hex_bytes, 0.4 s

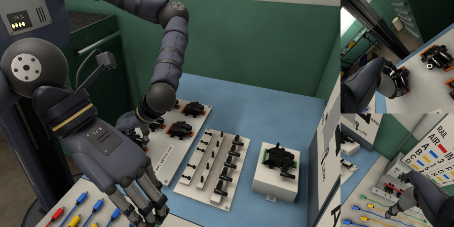R -69 329 245, 0 100 0, 87 0 -50, 96, tips 15 -12 123, 21 106 124, 4 106 125, -13 107 122, -28 104 102. L -119 521 581, -1 100 1, 91 2 -42, 34, tips 15 -13 124, 15 -79 125, 6 -45 63, -10 -43 56, -22 -42 51. Base. Camera 552, -1 59 81, 100 2 0

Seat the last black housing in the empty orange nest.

800800800800800800000800800800800800800800800800800800800800800800802802866800800800CE9800800800800800800800800800800800800800800800800800800
